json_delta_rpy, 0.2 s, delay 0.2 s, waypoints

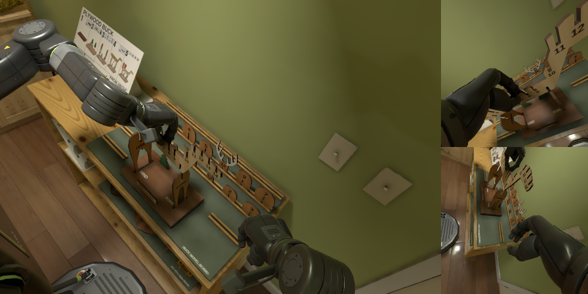R 376 -350 1156, 0 0 -100, 57 82 0, 14, tips 15 32 124, 24 62 125, 6 61 126, -10 40 66, -22 39 60. L 436 -5 1149, 9 0 -100, -100 -1 -9, 1, tips 15 -38 124, 24 -53 125, 7 -54 125, -11 -42 56, -22 -42 51. Base. Camera 145 -382 1703, 54 36 -76, 68 -72 14

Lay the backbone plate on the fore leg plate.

{"right": {"position": {"x": 0.4, "y": -0.3, "z": 0.0}, "thumb": {"thumb_x": -0.8, "thumb_y": 0.4, "thumb_z": 0.2}, "index": {"index_x": 0.0, "index_y": 0.1, "index_z": 0.0}, "middle": {"middle_x": 0.0, "middle_y": 0.1, "middle_z": 0.0}, "ring": {"ring_x": -0.1, "ring_y": 0.1, "ring_z": -0.5}, "little": {"little_x": 0.2, "little_y": 0.0, "little_z": 0.0}}, "left": {"position": {"x": 0.2, "y": 0.0, "z": -2.3}, "rotation": {"roll": 0.1, "pitch": 0.7, "yaw": 1.7}, "grip": 0.00, "thumb": {"thumb_x": 1.0, "thumb_y": -13.3, "thumb_z": -4.7}, "index": {"index_x": -1.9, "index_y": 6.7, "index_z": -3.0}, "middle": {"middle_x": -1.2, "middle_y": 6.0, "middle_z": -3.1}, "ring": {"ring_x": -0.2, "ring_y": -0.3, "ring_z": -0.4}, "little": {"little_x": 0.7, "little_y": 0.9, "little_z": 0.8}}, "base": {"forward": -0.1, "left": -0.1, "turn_left": 0.0}}
